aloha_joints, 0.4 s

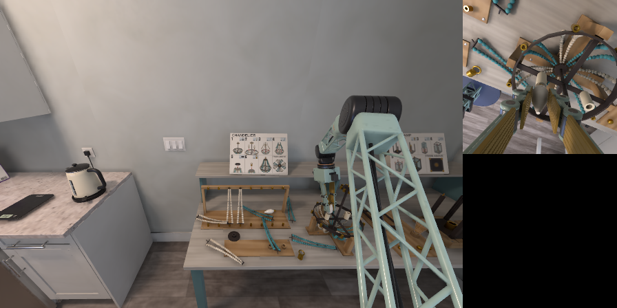R joints 22 55 76 -15 68 148, 774 -390 200, -38 -11 -92, 31 -95 -1, 31. Torso joints 166. Base. Camera 73 209 881, 91 -1 -42, -1 -100 0
[0.385, 0.953, 1.334, -0.264, 1.190, 2.578, 0.17, 0.166, 0.000, 0.000, 0.000]

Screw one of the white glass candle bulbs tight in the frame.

[0.409, 0.969, 1.296, -0.205, 1.225, 2.732, 0.15, 0.166, 0.000, 0.000, 0.001]
